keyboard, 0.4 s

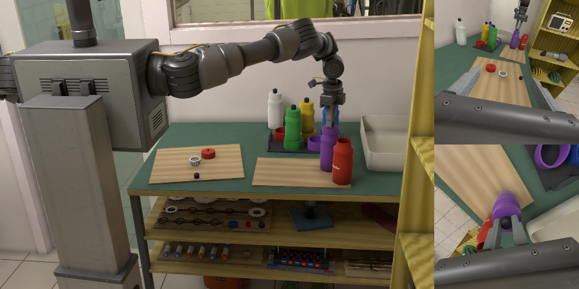R 371 633 1524, 0 100 0, 55 0 84, 20. L -382 629 1643, 98 17 -5, -6 0 -100, 96. Base. Camera 830, -3 41 91, 100 7 0

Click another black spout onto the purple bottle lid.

R> f7 x20
